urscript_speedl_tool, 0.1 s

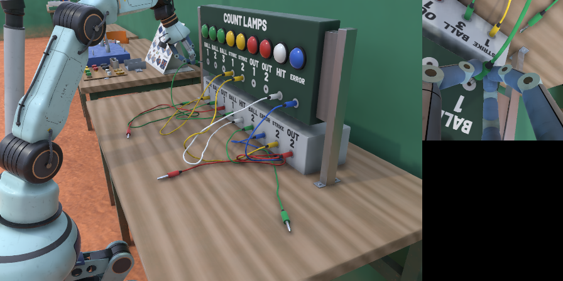R -88 282 1285, 39 91 13, -45 6 89, 4, tips 0 -22 144, 1 1 144, -8 1 147. Base. Camera 473, -1 43 90, 100 3 0

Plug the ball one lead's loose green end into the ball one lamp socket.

speedl(in_tool([-0.045, 0.000, 0.030, 0.00, 0.00, 0.00]), a=5)
rq_move(202)
set_thumb([0.000, 0.000, 0.000])
set_index([0.000, 0.000, 0.000])
set_middle([0.000, 0.000, 0.000])
set_base([0.000, 0.000, 0.00])
